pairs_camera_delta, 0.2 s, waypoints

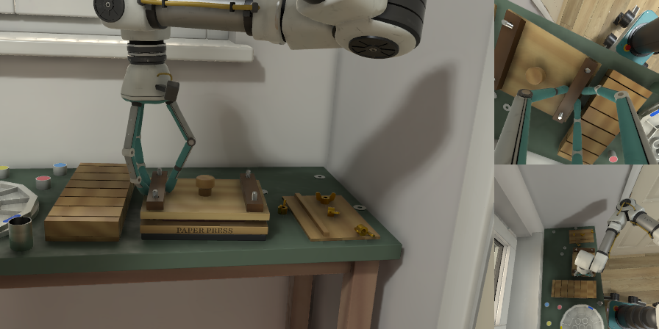R -157 35 917, -1 96 29, -100 1 -8, 25, tips 0 -25 199, 15 9 198, -12 9 198. Base. Camera 380, 5 -95 -30

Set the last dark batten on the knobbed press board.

position x=+0 y=+1 z=+1 rotation rx=+0.1 ry=+0.0 rz=+0.0 grip=-15 thumb thumb_x=+0 thumb_y=+7 thumb_z=-2 index index_x=+0 index_y=-3 index_z=-1 middle middle_x=+1 middle_y=-5 middle_z=-1 | base forward=+0 left=+0 turn_left=+0.0
